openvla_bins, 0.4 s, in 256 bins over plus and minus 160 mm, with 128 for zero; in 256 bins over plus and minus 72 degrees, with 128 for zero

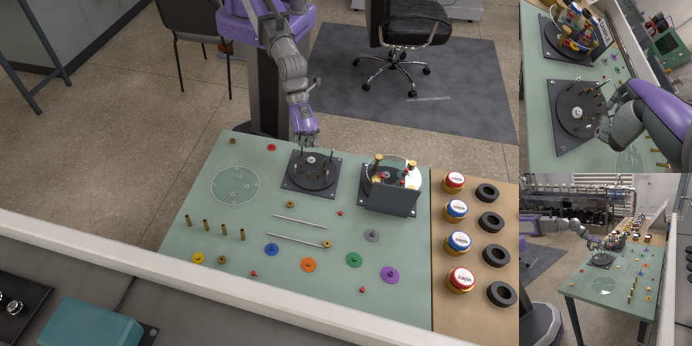R 139 -88 1037, -8 67 74, 42 69 -59, 0, tips 17 34 104, 18 62 105, 7 36 85, -8 31 78, -18 32 70. Base. Camera 852, -4 -63 -77

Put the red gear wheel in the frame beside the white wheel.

67 122 186 132 120 106 0 128 128 128 128 128 128 128 128 129 128 128 128 128 128 128 128 128 128
